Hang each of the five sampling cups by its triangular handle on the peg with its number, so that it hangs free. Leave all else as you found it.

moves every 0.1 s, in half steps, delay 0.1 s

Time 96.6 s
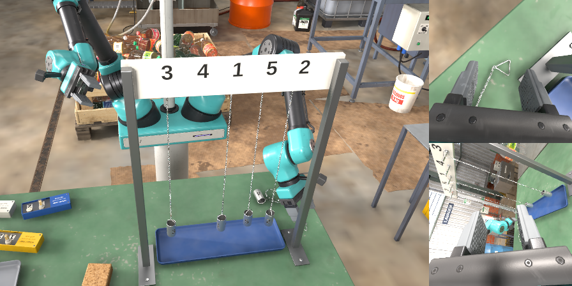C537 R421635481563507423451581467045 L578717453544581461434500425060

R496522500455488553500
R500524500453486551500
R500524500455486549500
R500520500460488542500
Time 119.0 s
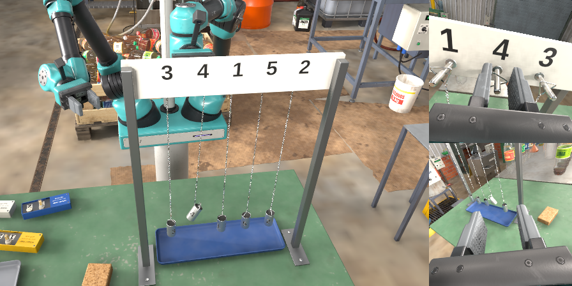C537 R419644482570506429429500429045 L495591430517486402401500483026

hold
hold
hold
hold
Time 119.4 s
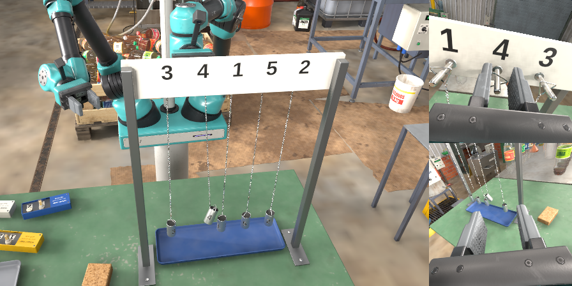C537 R419644482570506429429500429045 L495591430517486402401500483026

hold
hold
hold
hold
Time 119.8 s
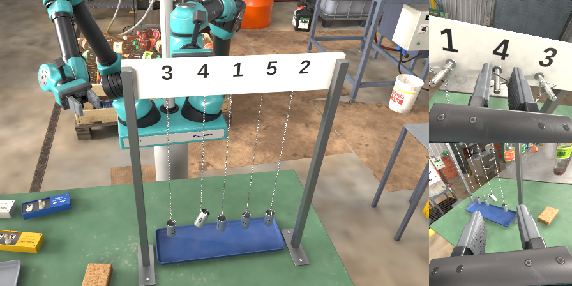C537 R419644482570506429429500429045 L495591430517486402401500483026

hold
hold
hold
hold
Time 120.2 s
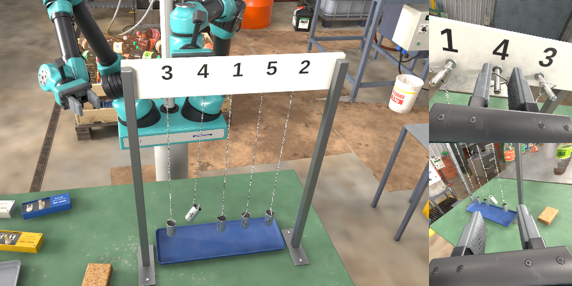C537 R419644482570506429429500429045 L495591430517486402401500483026

hold
hold
hold
hold
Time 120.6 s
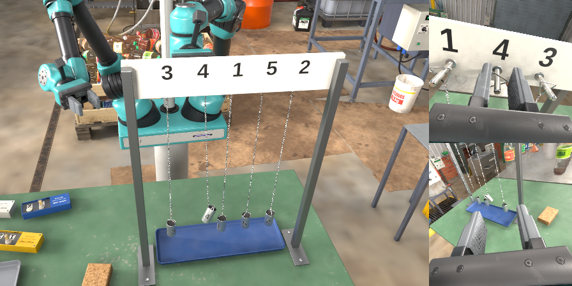C537 R419644482570506429429500429045 L495591430517486402401500483026

hold
hold
hold
hold
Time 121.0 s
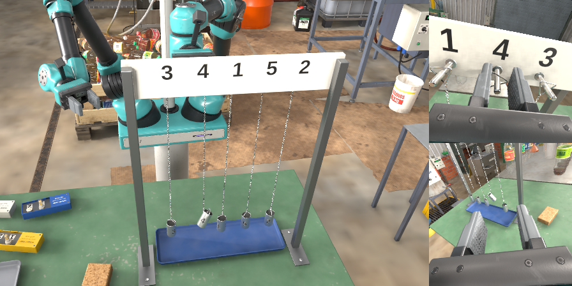C537 R419644482570506429429500429045 L495591430517486402401500483026

hold
hold
hold
hold
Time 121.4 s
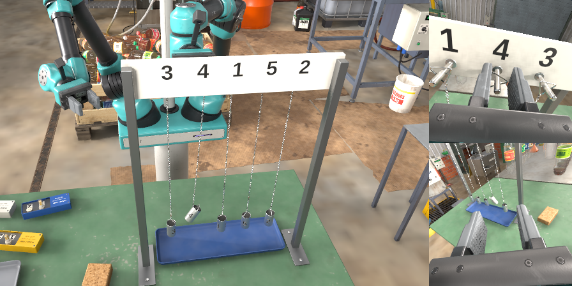C537 R419644482570506429429500429045 L495591430517486402401500483026

hold
hold
hold
hold
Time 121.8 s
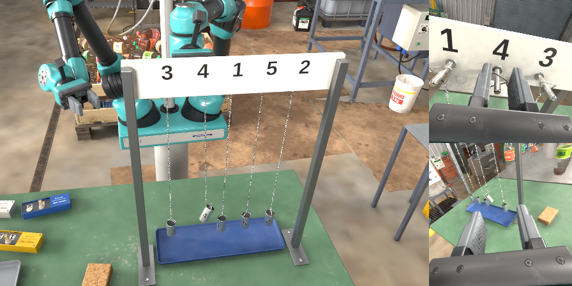C537 R419644482570506429429500429045 L495591430517486402401500483026

hold
hold
hold
hold
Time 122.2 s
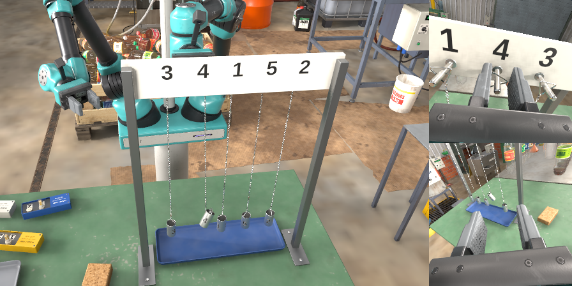C537 R419644482570506429429500429045 L495591430517486402401500483026

hold
hold
hold
hold
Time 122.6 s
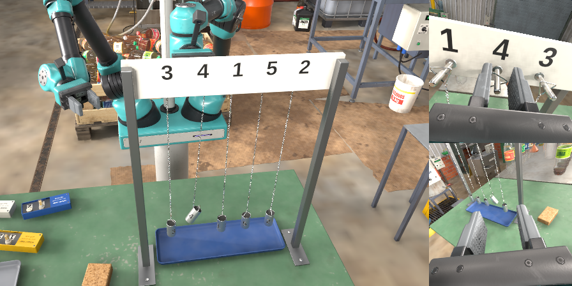C537 R419644482570506429429500429045 L495591430517486402401500483026

hold
hold
hold
hold
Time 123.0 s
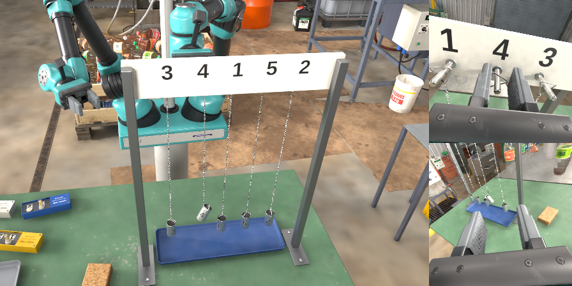C537 R419644482570506429429500429045 L495591430517486402401500483026

hold
hold
hold
hold
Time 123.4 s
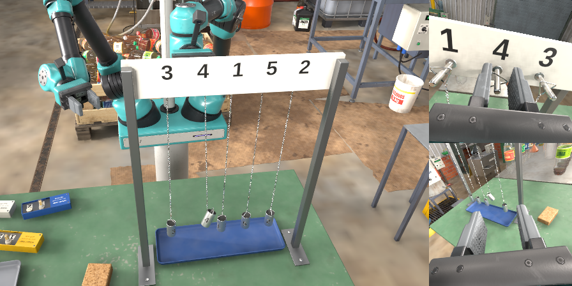C537 R419644482570506429429500429045 L495591430517486402401500483026

hold
hold
hold
hold
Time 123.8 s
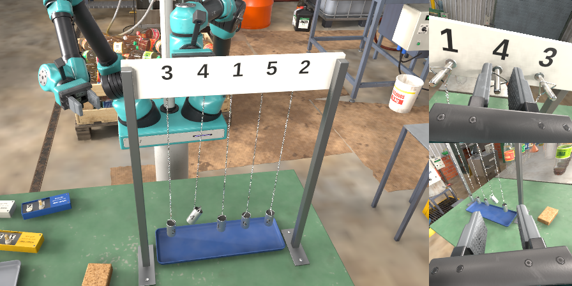C537 R419644482570506429429500429045 L495591430517486402401500483026

hold
hold
L500500500500500500519
hold
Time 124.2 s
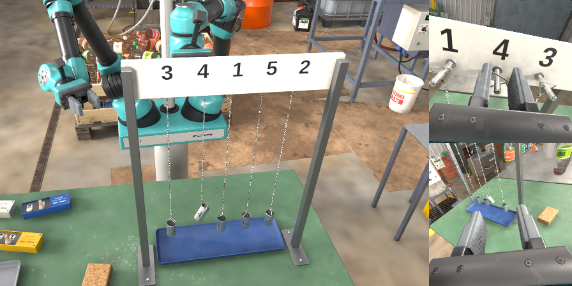C537 R419644482570506429429500429045 L495591430517486402401500483026

hold
hold
hold
hold
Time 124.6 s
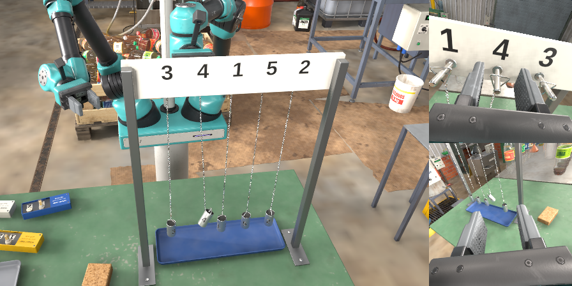C537 R419644482570506429429500429045 L495591430517486402401500483045

hold
hold
hold
L497500510
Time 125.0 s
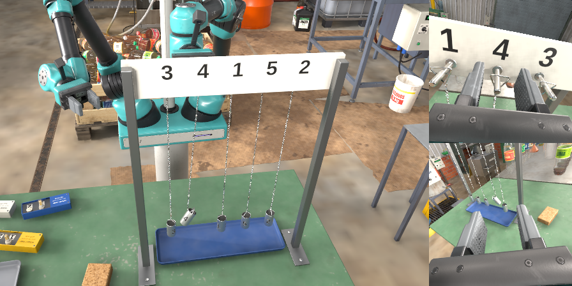C537 R419644482570506429429500429045 L495591430517486402401500483045

L495500524
L493498548
L489502563
L488510565504502498500
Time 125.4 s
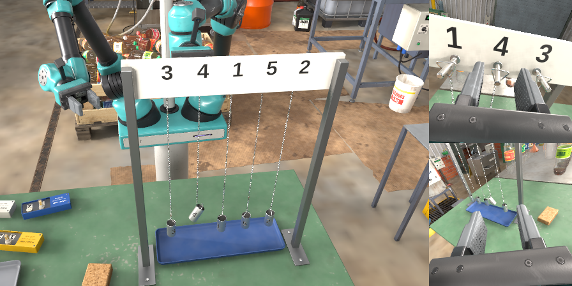C537 R419644482570506429429500429045 L494591435517486402401500483045

L491528553510504497515
L496552530514506499500
L498576508516504499500
L500602496520502501500
